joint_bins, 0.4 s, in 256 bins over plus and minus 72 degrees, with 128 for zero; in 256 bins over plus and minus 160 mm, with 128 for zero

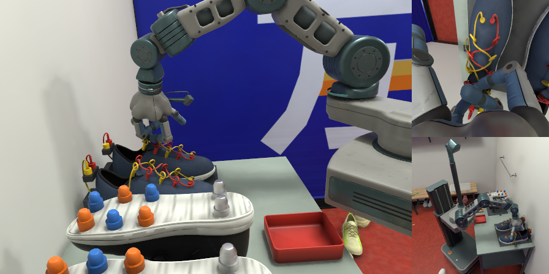R joints 14 -65 45 75 21 50 -67, 610 296 125, 26 -4 -96, -16 98 -8, 83, tips 0 -126 136, 7 0 132, 0 -24 98, -7 0 132. Torso joints 573. Base. Camera -122 708 433, 72 -60 -34, -66 -75 -7

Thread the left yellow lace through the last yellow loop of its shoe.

142 125 125 134 96 112 135 133 128 128 128 128 128 128 128 128 128 128 128 128 128 128 128 128
